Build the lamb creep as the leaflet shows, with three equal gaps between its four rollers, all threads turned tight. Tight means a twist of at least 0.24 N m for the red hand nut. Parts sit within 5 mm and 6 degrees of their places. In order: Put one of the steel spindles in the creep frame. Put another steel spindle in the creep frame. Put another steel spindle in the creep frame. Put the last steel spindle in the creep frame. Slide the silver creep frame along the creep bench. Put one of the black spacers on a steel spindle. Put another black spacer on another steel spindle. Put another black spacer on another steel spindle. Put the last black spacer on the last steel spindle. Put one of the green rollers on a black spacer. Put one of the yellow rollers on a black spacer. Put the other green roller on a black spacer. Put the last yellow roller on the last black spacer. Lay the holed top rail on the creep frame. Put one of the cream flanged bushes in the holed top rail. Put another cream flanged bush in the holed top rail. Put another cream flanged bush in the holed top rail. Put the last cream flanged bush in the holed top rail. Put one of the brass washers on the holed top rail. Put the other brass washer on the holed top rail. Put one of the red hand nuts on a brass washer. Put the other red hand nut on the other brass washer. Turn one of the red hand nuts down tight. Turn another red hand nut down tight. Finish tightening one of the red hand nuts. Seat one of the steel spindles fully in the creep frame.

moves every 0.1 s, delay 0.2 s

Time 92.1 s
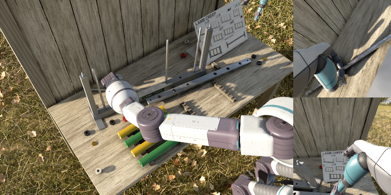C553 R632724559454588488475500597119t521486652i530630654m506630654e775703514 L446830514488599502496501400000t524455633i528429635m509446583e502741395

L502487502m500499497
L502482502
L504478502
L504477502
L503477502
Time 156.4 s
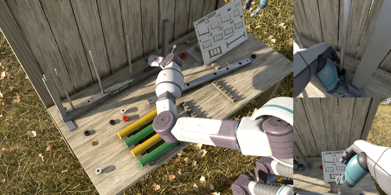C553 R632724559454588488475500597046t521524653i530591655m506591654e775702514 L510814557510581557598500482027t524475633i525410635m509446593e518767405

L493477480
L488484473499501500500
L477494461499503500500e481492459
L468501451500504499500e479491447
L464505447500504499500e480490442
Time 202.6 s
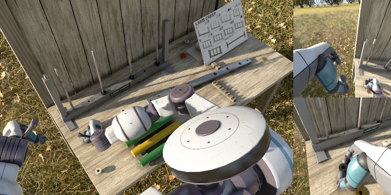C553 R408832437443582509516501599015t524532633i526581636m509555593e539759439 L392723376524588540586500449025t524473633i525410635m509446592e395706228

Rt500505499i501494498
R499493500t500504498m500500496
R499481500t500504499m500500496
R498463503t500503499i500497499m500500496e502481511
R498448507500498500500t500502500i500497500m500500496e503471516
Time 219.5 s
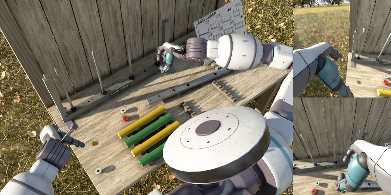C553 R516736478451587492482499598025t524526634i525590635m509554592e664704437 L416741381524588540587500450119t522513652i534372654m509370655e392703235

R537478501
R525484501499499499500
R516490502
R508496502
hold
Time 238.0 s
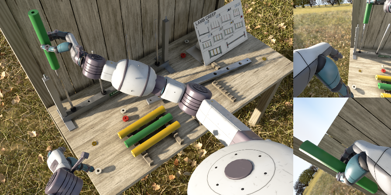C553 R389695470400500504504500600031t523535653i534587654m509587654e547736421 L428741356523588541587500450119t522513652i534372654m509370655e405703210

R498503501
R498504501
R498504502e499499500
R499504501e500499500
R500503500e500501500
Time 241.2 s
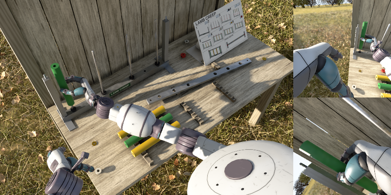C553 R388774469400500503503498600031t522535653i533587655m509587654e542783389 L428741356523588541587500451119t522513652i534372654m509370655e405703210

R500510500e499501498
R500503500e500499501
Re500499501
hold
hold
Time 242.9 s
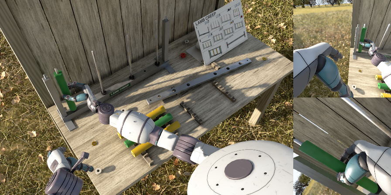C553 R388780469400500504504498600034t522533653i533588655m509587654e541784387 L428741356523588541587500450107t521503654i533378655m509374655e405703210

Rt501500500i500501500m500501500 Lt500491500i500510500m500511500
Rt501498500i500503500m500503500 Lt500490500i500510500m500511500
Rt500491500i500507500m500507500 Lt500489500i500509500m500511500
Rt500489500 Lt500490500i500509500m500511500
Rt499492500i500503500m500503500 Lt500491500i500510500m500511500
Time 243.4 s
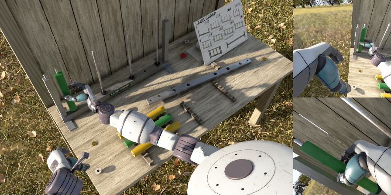C553 R389780469400500504504498600038t522532653i533591655m509590655e541784387 L428741356523588541587500450078t522490653i533392655m509390655e405703210

Rt500497500m500499500 Lt500493500i500510500m500511500
Ri500498500 Lt500500499i500500499m500502500
Lt500503500i500501500m500501500
Lt499500500i500502500m500502500
Lt500499500i500502500m500502500
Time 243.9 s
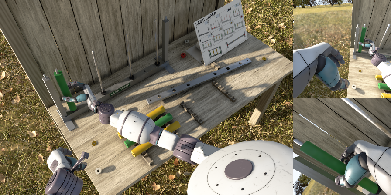C553 R389780469400500504504498600051t522523653i533594655m509594655e541784387 L428741356523588541587500450057t522480653i533402655m509403655e405703210

Lt500493499i500503499m500504499
Lt500498500i500502500m500501500
Lt500498500i500502500m500502500
Lt500501500i500500501m500500501
hold
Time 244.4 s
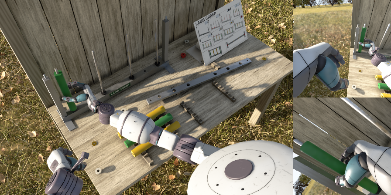C553 R389780469400500504504498600051t522523653i533594655m509593655e541784387 L428741356523588541587500450051t521478653i533406655m509406655e405703210

R502500500 L501501502m500499500
R511500499 L507506510500501502500i500500499
R521500499e522514501 L514513521499502504500
R531501499e531520500 L524522535498504506500
R536500499 L530528545498505507500
R537500500 L535533548497505508500
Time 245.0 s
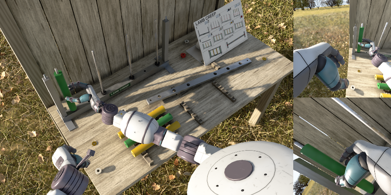C553 R396780469400500504504498600051t522523653i533594655m509593655e550789388 L433746364520590539585504448052t521478653i533406654m509405655e401703221

R537496498501499498500 L536532548498505509500e489507582
R543487497501498495500e556500526 L536531544498505509500e494506580
R552480495500498491500e564496529 L537530540498505508500e500508576
R559477493500497488500e567494527 L540531538498505508500e505512576
R561472493501496486500e569483530 L543531539498505509500e510514577
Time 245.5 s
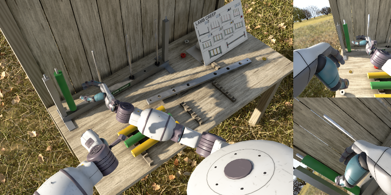C553 R421775467400509504503497600051t522523653i533594655m509593655e576793398 L452764389509594533578514439053t521478653i533405654m509405655e395707262

R562473493501496486500e572470536 L545533537498505509500e516516577
R562472493501496486500e572458538 L548534534498505509500e521518575
R562472493500496486500e570452535 L550533529498505509500e526519571
R562471493500496486500e567448530 L553533524498505509500e531519569
R562472494501496485500e564446524 L555532520498505509500e535519565
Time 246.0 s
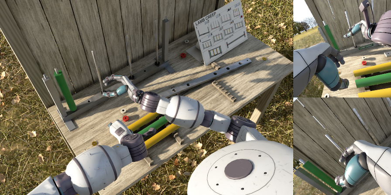C553 R450763464405530500498496600051t522523653i533594655m509593655e611779414 L473780406498596529570522432053t521478653i533405654m509405655e404715301

R562472494501496485500e562444518 L557532517498506509500e539521562
R562470494500497485500e559443513 L557532515498506508500e543521558
R562471494500497485500e557444507 L556533514498505508500e546522554
R562471494500497486500e555445501 L545532513499504507500e540520543
R562471495500497486500 L531531511499503505500e531519528
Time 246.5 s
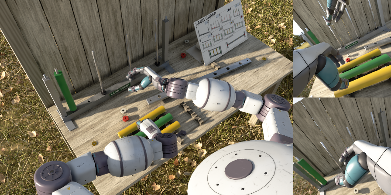C553 R482751461415553496493495600050t522523653i533594655m509593655e641752422 L501797415485596525559529425053t521478653i533405654m509405655e424726333

R562471495500497485500 L513526508e517515513
R561470494501496485500 L503519506e507510504
R560472493501496485500 L498512502
R561471494500497486500
R562471495500498486500 L500500500
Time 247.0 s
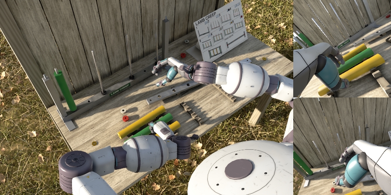C553 R514738457431572494487496599050t522523653i533594655m509593655e667727417 L509809419481595525556531423053t521478653i533405654m509405655e433733341

R561472495500497486500
R553475496500497487500
R543479497500498490500
R530485498500499493500
R521489499500499495500
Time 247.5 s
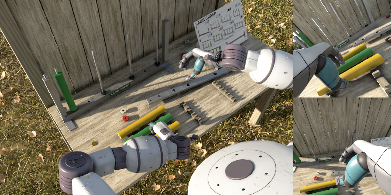C553 R545725455450586492482499598050t522523653i533594655m509593655e685711405 L509809419482595525556531423053t521478653i533405654m509405655e433733341

R511494500
R504498501500500498500
R500500501
hold
hold
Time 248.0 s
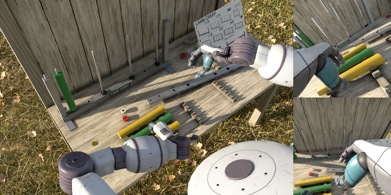C553 R549723454454588492482499598050t522523653i533594655m509593655e687709402 L509809419482595525556531423053t521478653i533405654m509405655e433733341

hold
L498509502
L496519504
L494526505e503511499
L494526506e503509500
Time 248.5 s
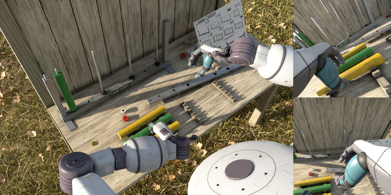C553 R549723454454588492482499598050t522523653i533594655m509593655e687709402 L508814420482595525556531423053t521478653i533405654m509405655e433735340

L496521505
L497514503
L499507501
hold
L500500500
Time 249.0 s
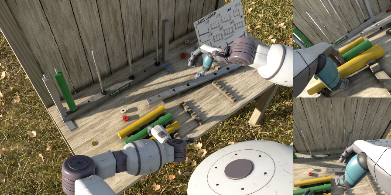C553 R549723454454588492482499598050t522523653i533594655m509593655e687709402 L506822422481595525556531423053t521478653i533405654m509405655e434739340

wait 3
Lt500497501i500502501m500504500
Lt500496501i500504501m500505500
Lt500495500i500504500m500505500
Lt500495500i500506500m500505500
Lt500495500i500506500m500505500
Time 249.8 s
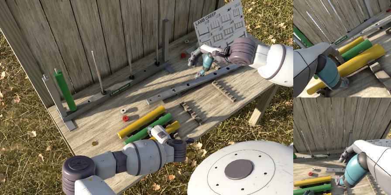C553 R549723454454588492482500598050t522523653i533594655m509593655e687709402 L506822422482595525556531423045t521475654i533409655m509410655e434739340

Lt500496500i500505500m500505500
Lt500496500i500506500m500500499
Lt500495500i500501500m500499500
Lt500495500
Lt500496499i500505499m500503500
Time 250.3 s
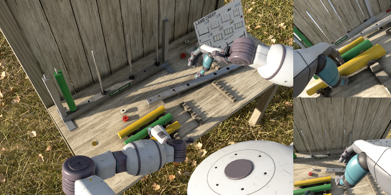C553 R549723455454588492482500598050t522523653i533594655m509593655e687709402 L506822422482595525556531423035t522469654i534414655m509413655e434739340

Lt501487496i499511497m500509497
Lt502477493i498516496m500513496
L500493500t502474492i498516496m499513496
L500480500i498516496m499512496e496488500
L495463504502500499500e490478498
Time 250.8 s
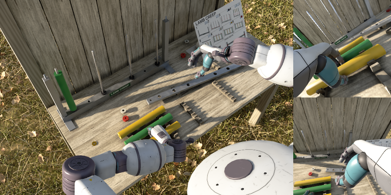C553 R549723455454588492482500598050t522523653i533594655m509593655e687709402 L506821422482595525556531423031t522467653i534416655m509415654e434739340

L489449510504499496500t503474492e483472492
L480443516507498493500e476472484
L473444522509498490500e473476477
L467450526511497489500e472482473
L466452528513497488500e475486472
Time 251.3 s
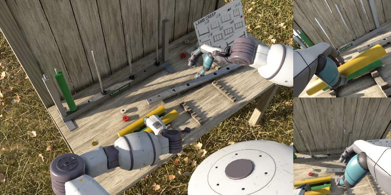C553 R549723454454588492482500598050t522523653i533594655m509593655e687709402 L499797428489594533560533427031t521467653i533416655m509416654e425727334

L466453529513497487500e477489472
L465452529513497487500e480491474
L465453529513497487500e483494476
L465454529514497488500e486496479
L466454529514497488500e489497482
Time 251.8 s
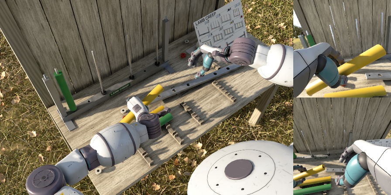C553 R549723455454588492482499598050t522523653i533594655m509593655e687709402 L481769446509583555572532439031t521467653i533416655m509415654e414721320

L466455529514497487500e491499485
L466454529514497487500e493499488
L466455529513497487500e495501491
L466454529513497488500e498502495
L467455529513496488500e500503499
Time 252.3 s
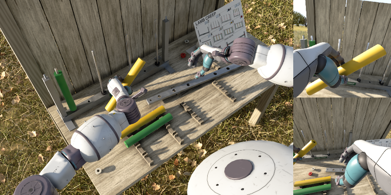C553 R549723454454588492482499598050t522523653i533594655m509593655e687709402 L466747460522566572581529449031t521467653i533416655m509415654e410719313

L467455530514496487500e502503503
L468455530514497487500e503504505
L467455530514497487500e505504508
L467456530513496488500e508505513
L468455530513496488500e510504516
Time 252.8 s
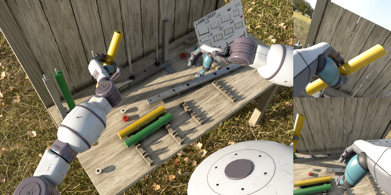C553 R549723455454588492482499598050t522523653i533594655m509593655e687709402 L447719478530539587590518460031t521467653i533416655m509415654e410720314

L468456530514496487500e512505519
L469455531514496487500e514504521
L468456531513496487500e517503525
L471460529512497488500e518502524
L476469525511497490500e521511525
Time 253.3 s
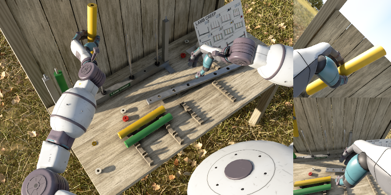C553 R549723455454588492482499598050t522523653i533594655m509593655e687709402 L430694494531512594595506468031t521467653i533416655m509415654e416720324

L483484517508497493500e520520522
L491502510504498496500e514521512
L496509504e507514505
L500506501e503507502
L501502500501499500500e501503501
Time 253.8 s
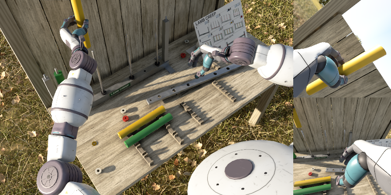C553 R549723455454588492482500598050t522523653i533594655m509593655e687709402 L424689500530500595595500470031t521467653i533416655m509415654e423726332

hold
hold
hold
L501501499
L502502498
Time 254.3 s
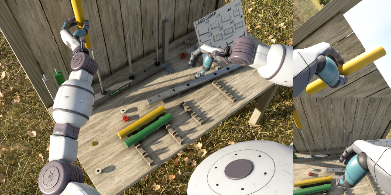C553 R549723455454588492482500598050t522523653i533594655m509593655e687709402 L424690500529500596596501471031t521467653i533416655m509415654e424727332

L504502497
L505501497
L505501498
L504502498e502507500
L505502497e503511500
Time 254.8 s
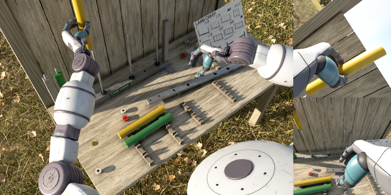C553 R549723455454588492482500598050t522523653i533594655m509593655e687709402 L426691499529500596596501471031t521467653i533416655m509415654e423728332

L505502497e504513500
L505502497e503510500
L504501498
L505502498
L505503497
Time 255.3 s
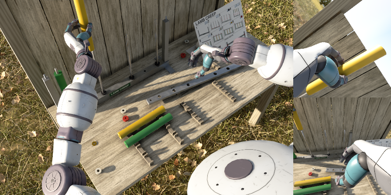C553 R549723455454588492482500598050t522523653i533594655m509593655e687709402 L428692498529500596596501471031t521467653i533416655m509415654e425733331

L505502497
L505502497
hold
L501502500
L500502502t505474492
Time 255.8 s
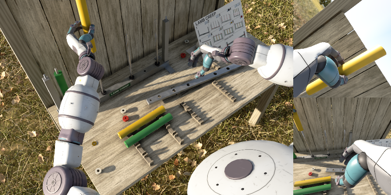C553 R549723455454588492482500598050t522523653i533594655m509593655e687709402 L431693496529500596596501471031t521467653i533416655m509415654e425735331

L500504502
L500503502
L499504502
L499504502
L499505501500500499500
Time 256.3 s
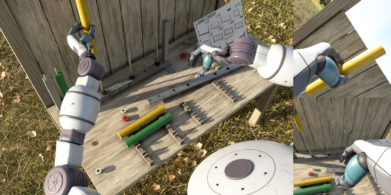C553 R549723454454588492482499598050t522523653i533594655m509593655e687709402 L430695497529499596596501471031t523467653i534416655m509416654e426736331

L499507500
L499508500500500499500
L499501501500500500500t501474492
L500501503
hold
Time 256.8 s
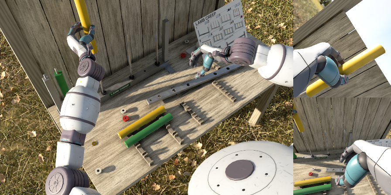C553 R550723454454588492482499598050t522523653i533594655m509593655e687709402 L430695497529498596596500471031t524467653i534416655m509416654e426737332

hold
hold
hold
L499495500499500498500
L497489500
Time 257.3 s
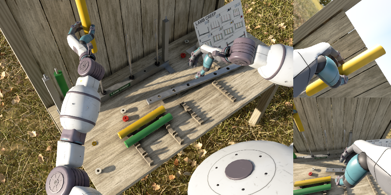C553 R549723454454588492482499598050t522523653i533594655m509593655e687709402 L430695498529498596596500471031t523467653i534416655m509416654e426737332

L492487501500500498500
L487491502
L487495502
L489497502
hold
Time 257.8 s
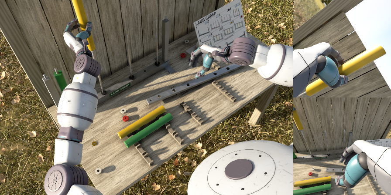C553 R549723454454588492482499598050t522523653i533594655m509593655e687709402 L425691499529498596596498471031t522467653i534416655m509416654e426733333

hold
L500500500
hold
hold
L502501499e498498499
L504502498
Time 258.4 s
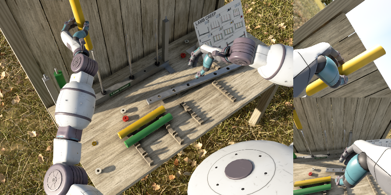C553 R549723455454588492482500598050t522523653i533594655m509593655e687709402 L424690499529498596596498471031t522467653i534416655m509416654e426733333

L504502497
L504502498
L504502498
L505502498
L505502498
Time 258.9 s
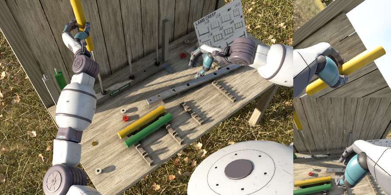C553 R549723455454588492482500598050t522523653i533594655m509593655e687709402 L426692498529498596596498471031t522467653i534416655m509416654e425734332

L504502498
L504502497
L504502498
L503502499
L501502501
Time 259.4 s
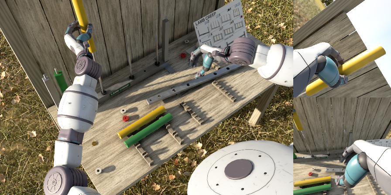C553 R549723454454588492482500598050t522523653i533594655m509593655e687709402 L429693497529498596596498471031t522467653i534416655m509416654e425736331

L499503502
L499503503
L500504503
L500503502
L500504501499500500500
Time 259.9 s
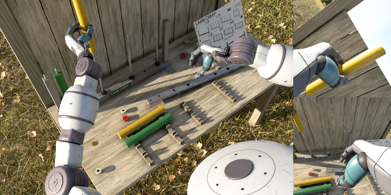C553 R549723455454588492482500598050t522523653i533594655m509593655e687709402 L428695498529498596596498471031t522467653i534416655m509416654e426737332

L501503501499500501500
L501502500
L502503500499499501500t501474492i498516495m500510497
L501503500499499501500
L502503501499500501500
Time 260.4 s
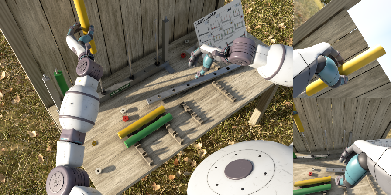C553 R549723455454588492482500598050t522523653i533594655m509593655e687709402 L429697498529500596596498471031t522467653i533416655m509416654e426737332

Le498495499
hold
hold
hold
L501510500t505474492m499512496
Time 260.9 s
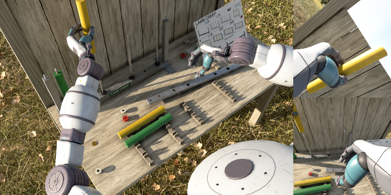C553 R549723454454588492482500598050t522523653i533594655m509593655e687709402 L429698499529501596596499471031t520467653i533417655m509415655e426736332

L501523500
L500540500e505524495
L500547500500500501500e508530494
L500554500e516543495
L501555500
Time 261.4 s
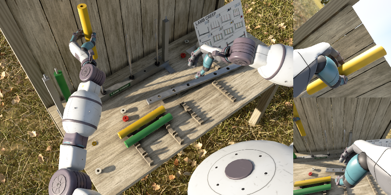C553 R549723455454588492482500598050t522523653i533594655m509593655e687709402 L429714499529502596596500471031t521467653i533416655m509415654e428745330

L500555500
L501552500e525541496
L500554500
L501555500
L500554500
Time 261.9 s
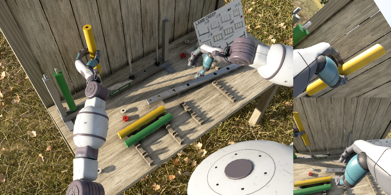C553 R549723454454588492482499598050t522523653i533594655m509593655e687709402 L429742499529502596596500471031t521467653i533416655m508416654e439767328

L501554500500500501500e525529497
L501554500e526526499
L501552500e530525500
L501543500501500500500e529522502
L500531500
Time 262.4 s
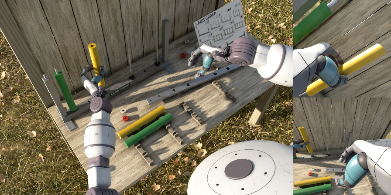C553 R549723454454588492482499598050t522523653i533594655m509593655e687709402 L429768500529502596596500471031t521467653i533416655m508416654e453781327

L500518500
L501509500
hold
L500501500
hold
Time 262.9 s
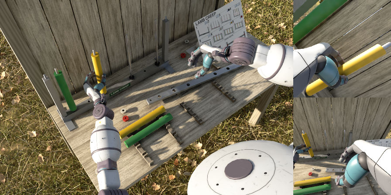C553 R549723454454588492482500598050t522523653i533594655m509593655e687709402 L429777500529501596596501471031t521467653i533416655m508416654e460786328

hold
hold
hold
L500498500
hold
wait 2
